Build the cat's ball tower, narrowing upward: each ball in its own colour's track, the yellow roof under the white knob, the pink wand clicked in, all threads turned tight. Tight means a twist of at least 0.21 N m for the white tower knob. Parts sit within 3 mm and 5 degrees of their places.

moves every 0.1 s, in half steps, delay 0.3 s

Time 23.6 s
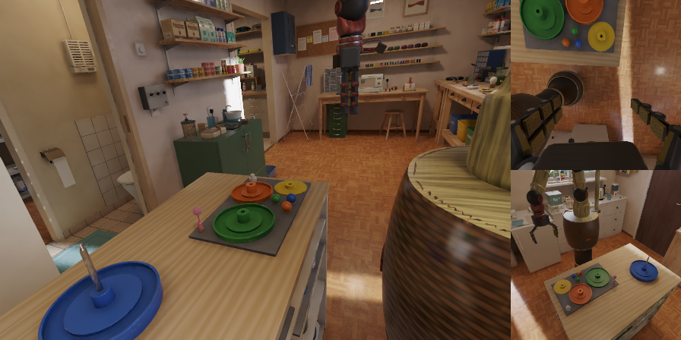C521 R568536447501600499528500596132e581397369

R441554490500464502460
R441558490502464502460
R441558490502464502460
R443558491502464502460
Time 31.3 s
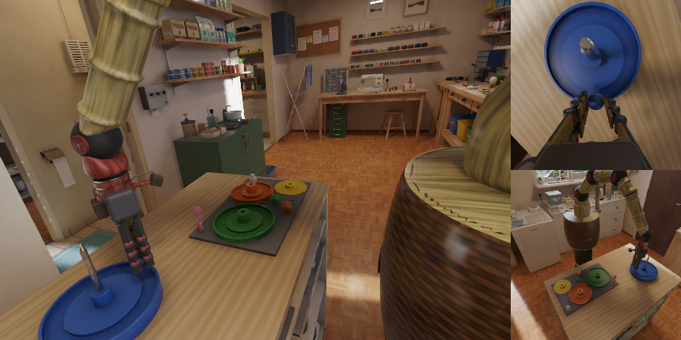C521 R424590363500600500437500578032e496444345

hold
R502514500
R504530501
R504532501
R502522500
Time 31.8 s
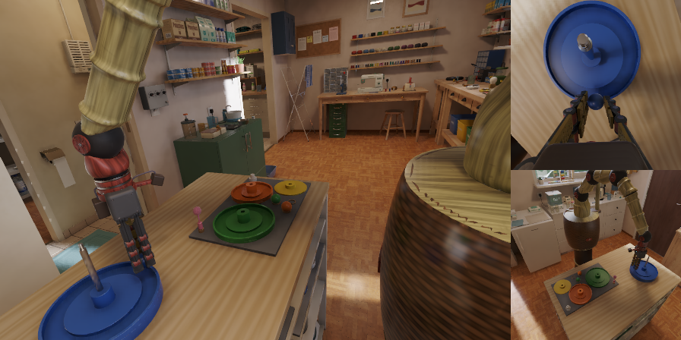C521 R425590364500600500437500578032e496444345

R502514500
R504510501500500502515
R504504501
hold
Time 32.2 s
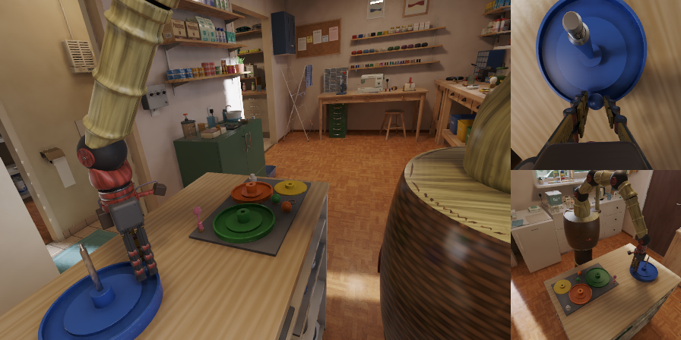C521 R425596364500600500437500578032e494449346

hold
hold
hold
hold
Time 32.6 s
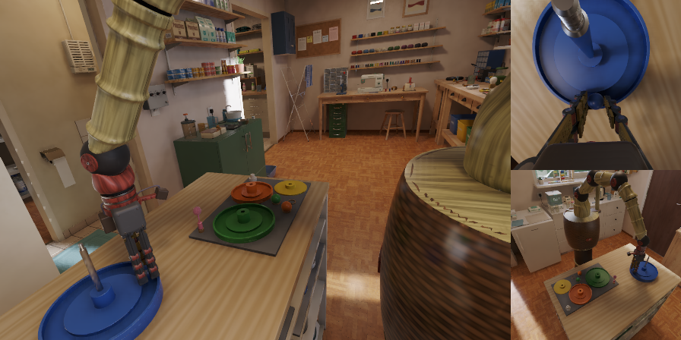C521 R425598364500600500437500578037e493450346

hold
R506464503
R513436509
R536430534500504500500
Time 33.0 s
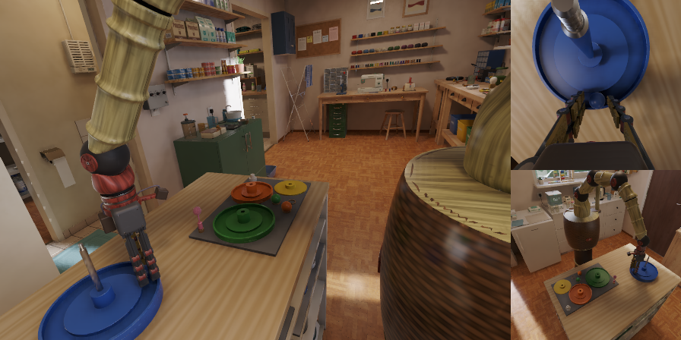C521 R425598364500600500437500578048e493450346

R565448555500510498500
R574462571500514500500
R577474574498514500503
R579484575498514498500
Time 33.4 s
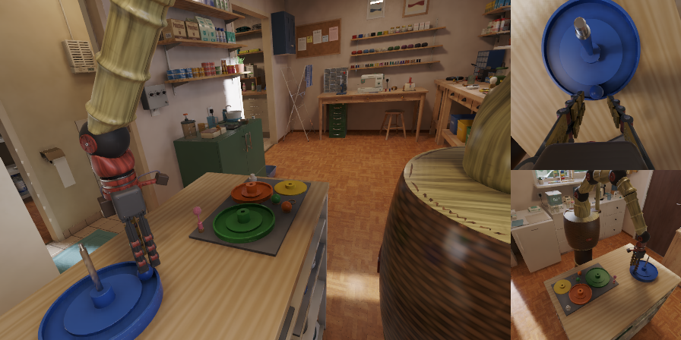C521 R428589367499600500438499579048e498442347

R577488574500516498505
R577490574502516498500
R579494575502514498505
R581496575500514498500
